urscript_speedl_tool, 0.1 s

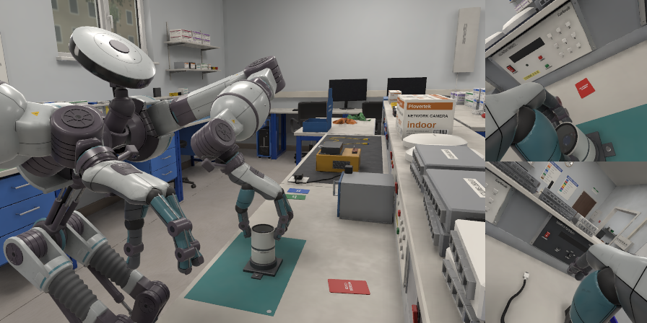R -134 265 506, 21 95 -24, 77 -31 -56, 119, tips 21 -14 152, 30 130 154, 6 130 154. L 41 362 820, 0 100 0, -100 0 7, 50, tips 21 -21 153, 34 -92 155, 9 -92 154. Base. Camera 458, -1 22 97, 100 2 0

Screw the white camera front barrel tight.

speedl(in_tool([0.000, 0.000, 0.000, 0.00, 0.00, 0.00]), a=5) # right
rq_move(0) # right
set_thumb([0.000, 0.000, 0.000]) # right
set_index([0.000, 0.000, 0.000]) # right
set_middle([0.000, 0.000, 0.000]) # right
speedl(in_tool([-0.001, 0.006, -0.001, -0.04, 0.00, 1.92]), a=5) # left
rq_move(180) # left
set_thumb([0.000, 0.000, 0.000]) # left
set_index([0.000, 0.000, 0.000]) # left
set_middle([0.000, 0.000, 0.000]) # left
set_base([0.000, 0.000, 0.00])
